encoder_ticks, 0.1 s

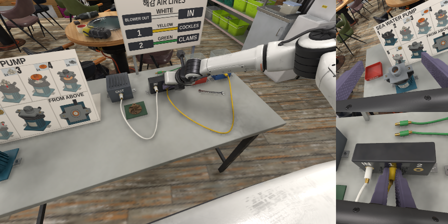R joints 91 34 -119 80 -120 29 76, 682 -178 47, 63 20 -75, 1 -97 -26, 14. L joints -27 58 83 139 -100 91 3, 360 470 367, 85 11 -51, -4 -96 -27, 128. Torso joints 377. Base. Head -17 50. Camera 142 -22 521, 61 -18 -77, -29 -96 0
3086,2439,696,2963,679,2382,2914,14,1742,2713,2991,3635,908,3083,2084,128,377,0,0,2048,1858,2622

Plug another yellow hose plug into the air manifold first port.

3084,2432,698,2951,681,2373,2910,27,1741,2713,2988,3632,906,3081,2083,128,377,0,0,2048,1858,2622
